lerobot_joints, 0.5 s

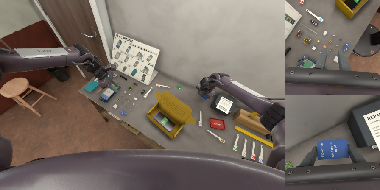R joints 51 47 -73 61 -47 -41 143, 586 -451 879, 29 -40 -87, -82 -58 -1, 77. L joints 96 37 -126 80 -41 29 45, 550 163 997, -4 -42 -91, -100 9 0, 29. Torso joints 883. Base. Head 0 57. Camera 128 -1 1580, 54 0 -84, 0 -100 0
{"right_j1.pos": 51.0, "right_j2.pos": 47.2, "right_j3.pos": -73.4, "right_j4.pos": 61.4, "right_j5.pos": -46.7, "right_j6.pos": -40.8, "right_j7.pos": 142.7, "right_grip.pos": 70, "left_j1.pos": 96.4, "left_j2.pos": 37.4, "left_j3.pos": -126.0, "left_j4.pos": 80.0, "left_j5.pos": -41.3, "left_j6.pos": 29.2, "left_j7.pos": 44.9, "left_grip.pos": 26, "t1.pos": 883.0, "forward.pos": 0.0, "left.pos": 0.0, "turn_left.pos": 0.0, "pan.pos": 0.0, "tilt.pos": 57.3}

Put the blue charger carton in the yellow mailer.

{"right_j1.pos": 42.7, "right_j2.pos": 71.8, "right_j3.pos": -70.8, "right_j4.pos": 96.1, "right_j5.pos": -49.5, "right_j6.pos": -37.8, "right_j7.pos": 144.5, "right_grip.pos": 68, "left_j1.pos": 96.4, "left_j2.pos": 37.3, "left_j3.pos": -126.0, "left_j4.pos": 79.8, "left_j5.pos": -41.3, "left_j6.pos": 29.2, "left_j7.pos": 44.9, "left_grip.pos": 26, "t1.pos": 882.9, "forward.pos": 0.0, "left.pos": 0.0, "turn_left.pos": 0.0, "pan.pos": 0.1, "tilt.pos": 57.3}
